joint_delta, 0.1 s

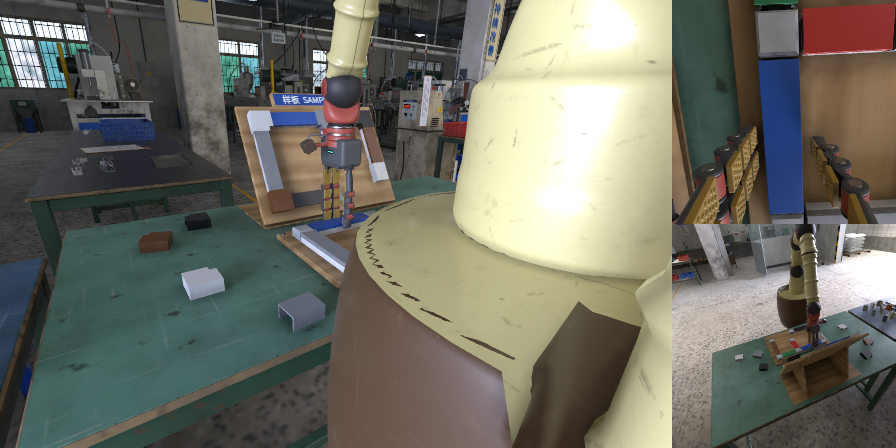R joints 31 22 41 89 0 28 74, 491 -276 46, 0 0 -100, -96 26 0, 52. Torso joints 287. Base. Camera 9 291 307, 61 -71 -36, -75 -66 2

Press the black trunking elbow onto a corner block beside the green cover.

R499501500499500500501500 B500500500
